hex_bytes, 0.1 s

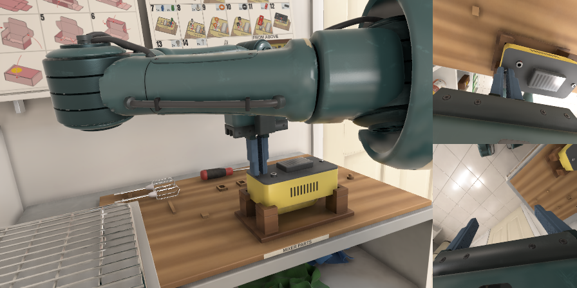R 485 -23 614, 0 100 0, -99 0 16, 110. L 67 196 551, 0 100 0, 94 0 35, 7. Base. Camera 1213, -2 25 97, 100 9 0

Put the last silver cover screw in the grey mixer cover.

8008008008008008000008008008008017FE947FF3800800800
